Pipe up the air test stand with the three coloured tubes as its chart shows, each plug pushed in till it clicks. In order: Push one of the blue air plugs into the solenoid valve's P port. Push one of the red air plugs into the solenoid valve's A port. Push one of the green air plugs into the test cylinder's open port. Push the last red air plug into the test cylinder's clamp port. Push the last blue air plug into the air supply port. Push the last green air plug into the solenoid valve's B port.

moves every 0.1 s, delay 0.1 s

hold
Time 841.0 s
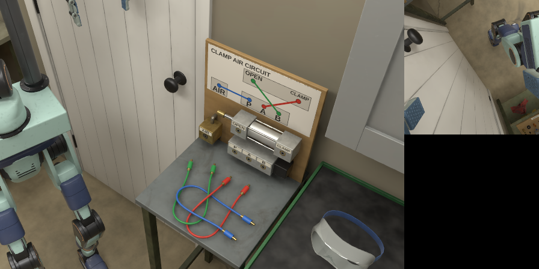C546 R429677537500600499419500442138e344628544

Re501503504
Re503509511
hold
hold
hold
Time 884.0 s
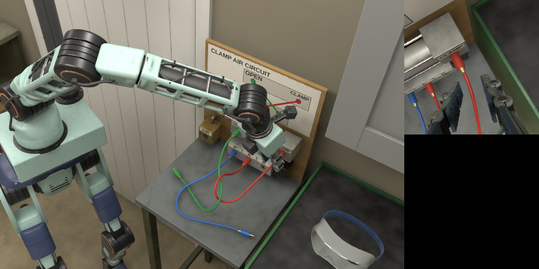C546 R545724440531593522558500419032e440635432

R476530466500537502500
R478534469500537503500
R481538471500537502500
R483539473499536502500
R487534480499529502500
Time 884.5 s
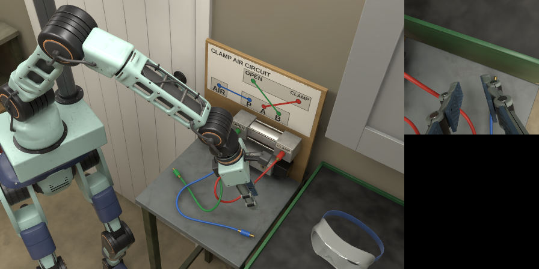C546 R533741421536593498492501400032e436628440

R492527488500521501500
R496515494500511501500
R499505499
R500500500499500500500
hold
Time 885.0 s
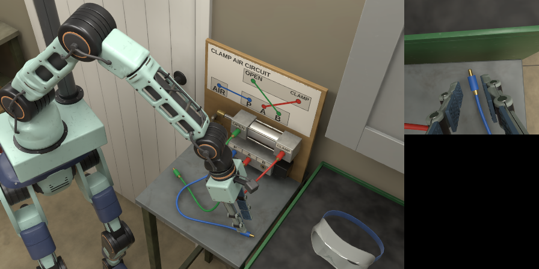C546 R529752415532594486460500408032e443631446

hold
R500507501
R501514501
R501519500501499501500
R500520499
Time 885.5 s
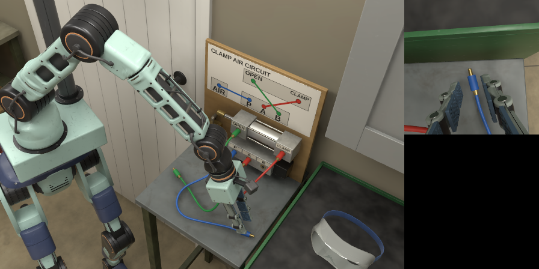C546 R529755415532594486460500408032e445632446

R500518499
R500513501
R500506501
R499502500
hold
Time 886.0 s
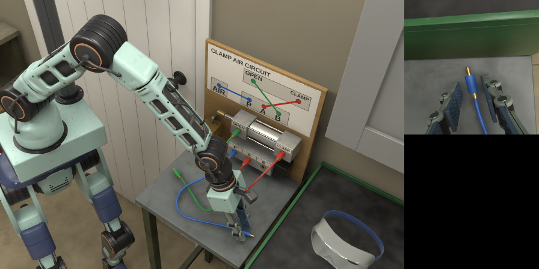C546 R529763415532594487461500408032e448636444

R500500500500500500468
hold
hold
hold
hold
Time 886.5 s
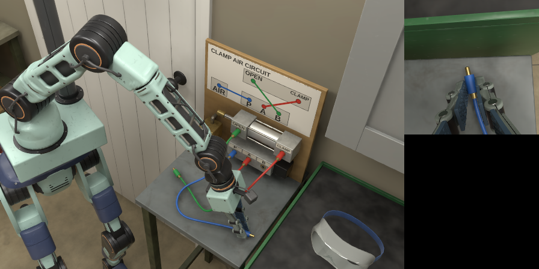C546 R529763415532594487461500408014e448636444

hold
hold
hold
R500484499500496500500
R498467500500492500500
R490456502500487500500
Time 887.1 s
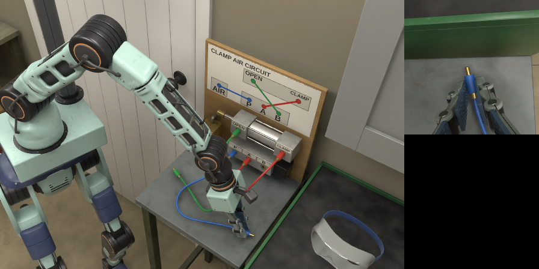C546 R529761415532594487463500407014e447635444

R482455506500482500500
R474460515500480500500
R469467525500480500500
R466473531500480500500
R465476534501480501500
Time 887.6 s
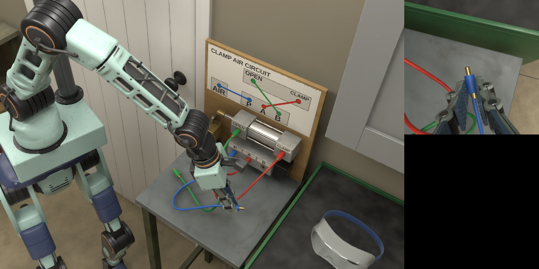C546 R519739421535594497493499400014e426621441

R467482538501479501500
R470488542501479501500
R475497546500480501500
R480506548500480501500
R484513550501479501500
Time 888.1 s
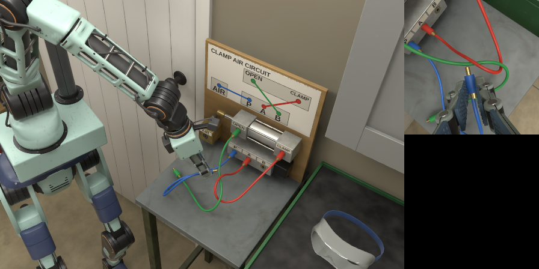C546 R502731442533594510531499405014e410613448

R487516550501480500500
R488517549501480500500
R489518548501480500500
R491525545501480500500
R494530538500481500500
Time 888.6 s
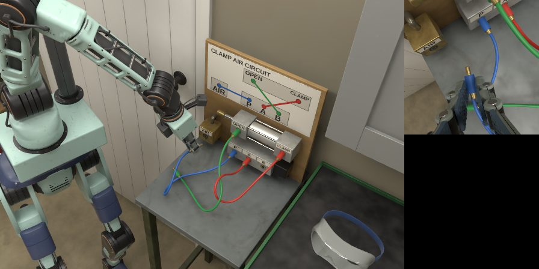C546 R494740470526594522565500424014e413614447

R501528529500485500500
R506520520500490500500
R505510511
R502503504500499500500
hold
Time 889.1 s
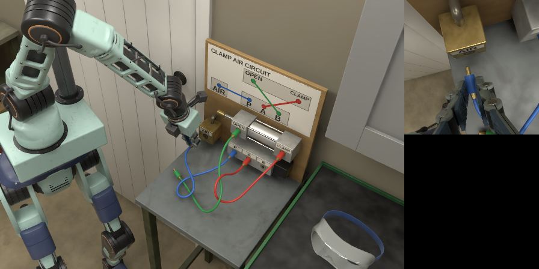C546 R495752484520594527581500442014e427621444

hold
hold
R500499499
hold
R500499499
hold
